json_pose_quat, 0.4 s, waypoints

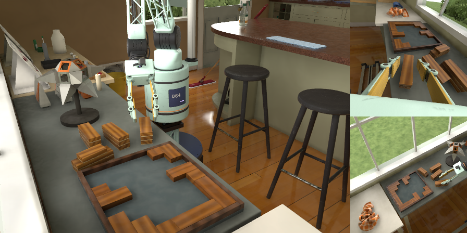R 624 -458 92, 74 -30 -60, -38 -93 0, 64. Base. Camera 1561 -887 581, -77 47 -44, 53 85 -2
{"arm": {"position": [0.624, -0.458, 0.092], "rotation": [0.086, 0.878, -0.173, 0.437], "gripper": 0.064}, "base": [0.000, 0.000, 0.000]}

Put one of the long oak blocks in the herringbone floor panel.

{"arm": {"position": [0.623, -0.458, 0.078], "rotation": [0.085, 0.878, -0.172, 0.438]}}
